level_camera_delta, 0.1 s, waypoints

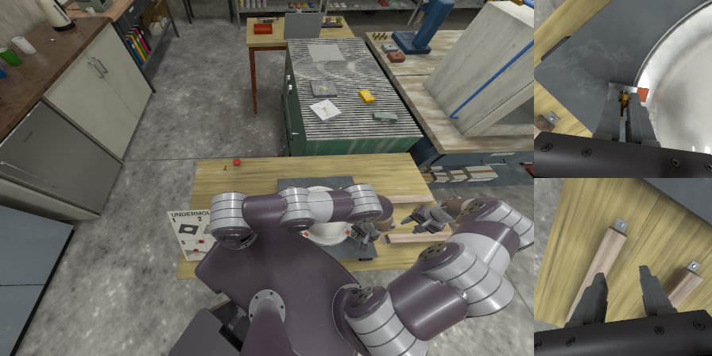R 630 790 205, 0 100 -1, -66 0 75, 43. L 411 852 183, 0 100 0, -73 0 68, 13. Base. Head 34 60. Camera 943, 0 87 50, 100 0 0

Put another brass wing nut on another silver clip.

R499500500500500499500 L498500502500500500487 B500500500 E495499
